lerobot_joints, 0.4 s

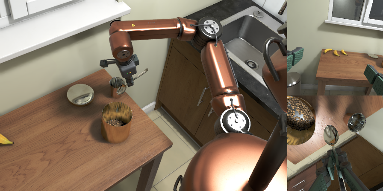R joints 96 92 -80 97 -84 106 -8, 496 -460 982, -14 -26 -95, 55 -82 14, 5. L joints 4 52 38 94 -57 70 -66, 539 475 1065, 71 -70 -7, -71 -70 -12, 138. Torso joints 282. Camera 392 465 2034, 2 -64 -77, -97 -19 13
{"right_j1.pos": 96.4, "right_j2.pos": 92.0, "right_j3.pos": -79.6, "right_j4.pos": 97.0, "right_j5.pos": -84.1, "right_j6.pos": 105.8, "right_j7.pos": -7.9, "right_grip.pos": 4, "left_j1.pos": 3.6, "left_j2.pos": 52.0, "left_j3.pos": 38.2, "left_j4.pos": 93.9, "left_j5.pos": -57.0, "left_j6.pos": 70.4, "left_j7.pos": -65.9, "left_grip.pos": 100, "t1.pos": 282.2}

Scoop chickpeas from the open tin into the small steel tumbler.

{"right_j1.pos": 96.1, "right_j2.pos": 90.6, "right_j3.pos": -78.9, "right_j4.pos": 99.9, "right_j5.pos": -74.9, "right_j6.pos": 104.1, "right_j7.pos": 16.5, "right_grip.pos": 0, "left_j1.pos": 3.6, "left_j2.pos": 52.0, "left_j3.pos": 38.2, "left_j4.pos": 93.9, "left_j5.pos": -56.9, "left_j6.pos": 70.5, "left_j7.pos": -66.0, "left_grip.pos": 100, "t1.pos": 282.1}
